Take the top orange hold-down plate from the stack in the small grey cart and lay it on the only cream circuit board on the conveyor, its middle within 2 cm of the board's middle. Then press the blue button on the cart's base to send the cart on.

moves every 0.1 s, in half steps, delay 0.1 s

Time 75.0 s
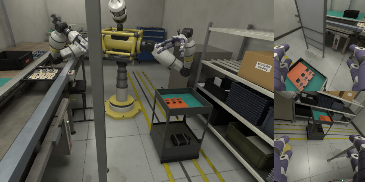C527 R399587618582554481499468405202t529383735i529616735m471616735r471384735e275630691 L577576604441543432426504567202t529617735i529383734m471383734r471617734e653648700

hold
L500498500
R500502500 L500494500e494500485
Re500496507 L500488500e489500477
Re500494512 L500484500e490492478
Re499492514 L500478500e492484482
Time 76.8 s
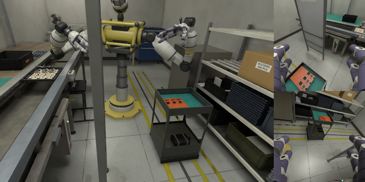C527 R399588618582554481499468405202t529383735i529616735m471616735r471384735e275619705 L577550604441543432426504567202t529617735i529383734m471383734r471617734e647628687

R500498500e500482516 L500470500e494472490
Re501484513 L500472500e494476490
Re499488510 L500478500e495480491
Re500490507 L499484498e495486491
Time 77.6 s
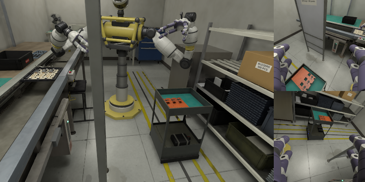C527 R399588618582554481499468405202t529383735i529616735m471616735r471384735e275615710 L577541604441543432426504567202t529617735i529383734m471383734r471617734e644620683

hold
Lt500497500i500502500m500502500r500498500
Lt500501498i500500499m500500499r500495501
Lt500501499i500500499m500500499r500485505
Lt500499499i500501499m500501499r500485504
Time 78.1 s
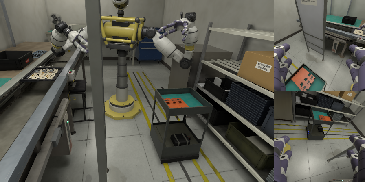C527 R399587618582554481499468405202t529383735i529616735m471616735r471384735e275614710 L577541604441543432426504567202t529616733i529384734m471384734r471613735e644620682

Lt500497500i500503500m500503500r500485504
Lt500497500i500504500m500504500r500485503
Lt500495501i500505501m500505501r500485503
Lt500495501i500505500m500505500r500485502
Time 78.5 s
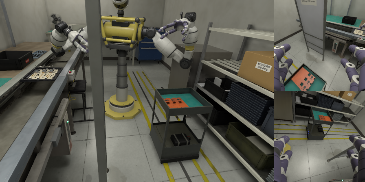C527 R399587618582554481499468405202t529383735i529616735m471616735r471384735e275614710 L577541604441543432426504567199t529613733i529388734m471388734r471593741e644620682

Lt500494501i500505501m500505501r500485502
Li500503500m500503500r500488501
Lr500491500
Lr500494499
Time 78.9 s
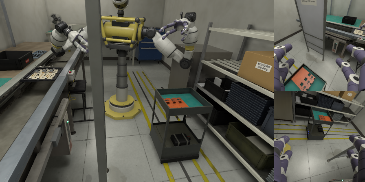C527 R399587618582554481499468405202t529383735i529616735m471616735r471384735e275614710 L577541604441543432426504567187t529606735i529394735m471394735r471575743e644620682

L499498498501502502500r500495499
L501498490508508507500r500495499e516484516
L501498478520518514500r500495499e532466528
L504498467530526524500t500501500r500495499e529460513
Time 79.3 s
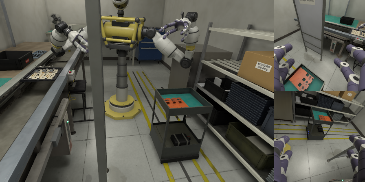C527 R399587618582554481499468405202t529383735i529616735m471616735r471384735e275614710 L576541603436544437429498570187t529606735i529394734m471394734r471568741e646618684

L506498462536530530500r500495499
L507502461537528536500t500502500r500495499
L508504465536524539500r500495499
L509506467536520542500r500496498
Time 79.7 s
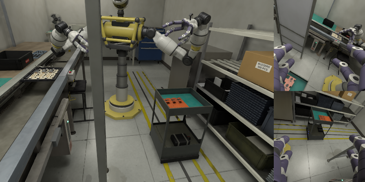C527 R399587619582554481499468405202t529383735i529616735m471616735r471384735e275614710 L576541597414539467452462579188t529608735i529394734m471394734r471562740e651610684

L508510465537518543500r500496498
L507512468535516544500r500496498
L504514467534512547500r500495498
L503518466535510549500r500495498
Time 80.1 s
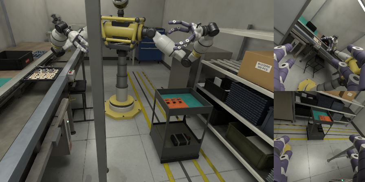C527 R399587618582554481499468405202t529383735i529616735m471616735r471384735e275614710 L578541591401514489483429568189t529608735i529394734m471394734r471556738e647614680

L501520465536510546500t500501500r500495498
L498522464536508546500r500495498
L495526464539506547500e449574516
L494530462540504546500
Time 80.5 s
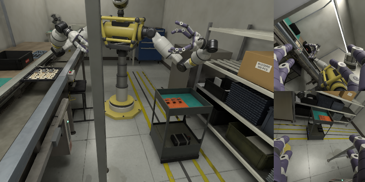C527 R399587618582554481499468405202t529383735i529616735m471616735r471384735e275614710 L578544583402480497517412545190t529609735i529394734m471394734r471550735e637627679

L495530459542500545500
L496530461546496543500
L498534464546492540500
L503534466544488539500
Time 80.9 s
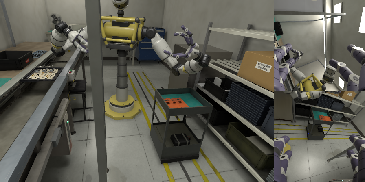C527 R399587618582554481499468405202t529383735i529616735m471616735r471384735e275614710 L578550573414451486547413514190t529610735i529394734m471394734r471549735e626643685

L507536464546486540500
L512538465546484540500
L517540469544482539500
L520544470544480539500
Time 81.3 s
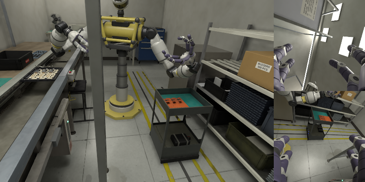C527 R399587618582554481499468405202t529383735i529616735m471616735r471384735e275614710 L581557564434437459572431492190t529610735i529394734m471394734r471549735e615656701

L521546472544476539500
L521548472541474539500
L520552470541472539500
L517558469539470540500
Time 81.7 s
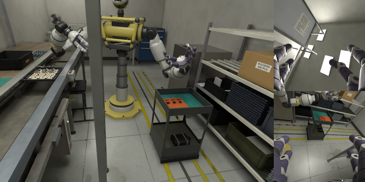C527 R399587618582554481499468405202t529383735i529616735m471616735r471384735e275614710 L587567555463438431591460487190t529610735i529394734m471394734r471549735e606664720

L513564471539468540500
L509568472540466537500
L509572472539466535500
L509576476541466531500
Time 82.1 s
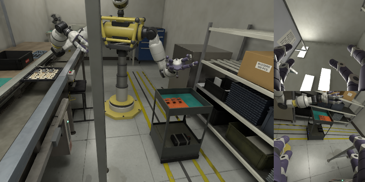C527 R399587618582554481499468405202t529383735i529616735m471616735r471384735e275614710 L591583547498456410600491503190t529610735i529394734m471394734r471549735e598669730

L511578480544468528500
L518578487546472524500
L522578490550474519500
L528574496556478516500
